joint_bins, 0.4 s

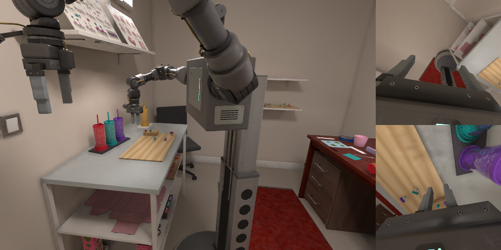R joints 104 73 -122 96 -72 2 54, 424 -565 1000, 0 0 -100, 84 -54 -1, 26. L joints 138 28 -132 88 -77 42 139, 548 320 1300, 0 0 -100, 0 -100 0, 110. Torso joints 856. Base. Camera 350 805 1380, -22 -93 -28, -98 22 2

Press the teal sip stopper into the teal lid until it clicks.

112 163 123 115 146 122 81 61 128 128 128 127 128 128 128 255 128 128 128 128
